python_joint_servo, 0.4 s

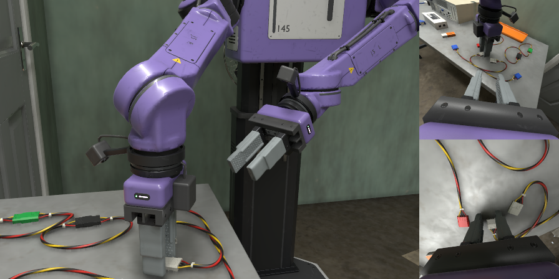R joints 83 5 -56 26 -142 83 64, 646 -423 814, 0 0 -100, -90 44 0, 29. L joints 91 -13 55 67 9 14 97, 536 -275 891, 42 -76 -50, -87 -49 0, 34. Torso joints 757. Camera 1122 -460 1115, -94 20 -28, 21 98 1
right.servo_j([1.454, 0.088, -0.986, 0.451, -2.473, 1.453, 1.118])
right.gripper.move(0.029)
left.servo_j([1.589, -0.228, 0.968, 1.172, 0.161, 0.252, 1.692])
left.gripper.move(0.034)
torso.move(0.757)

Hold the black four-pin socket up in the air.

right.servo_j([1.536, 0.030, -0.978, 0.617, -2.469, 1.438, 1.016])
left.servo_j([1.606, -0.217, 0.980, 1.215, 0.156, 0.228, 1.686])
